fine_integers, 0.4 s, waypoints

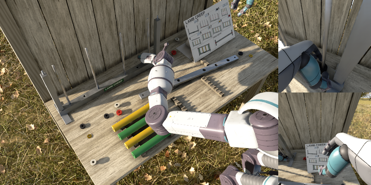R 636 -359 432, 19 43 -88, 91 -42 0, 46, tips 21 24 153, 30 91 155, 6 91 154. L 948 24 49, 38 -43 -82, -76 -65 0, 27, tips 24 -25 133, 25 -91 135, 9 -54 91. Base. Camera -1 826 1326, 49 -36 -80, -63 -78 -4
63641,-35944,43238,-23737,-15171,-5897,4647,2127,2425,15328,3013,9113,15491,594,9110,15441,94794,2383,4949,25258,-11645,7980,2663,2411,-2530,13292,2469,-9054,13494,880,-5411,9085,0,0,0

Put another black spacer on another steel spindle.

63640,-35941,43233,-23735,-15169,-5894,4644,2112,2436,15327,3010,9117,15489,596,9114,15437,94745,2475,5222,25257,-11645,7982,2651,2388,-2535,13284,2502,-9023,13498,881,-5422,9229,6,-2,-3
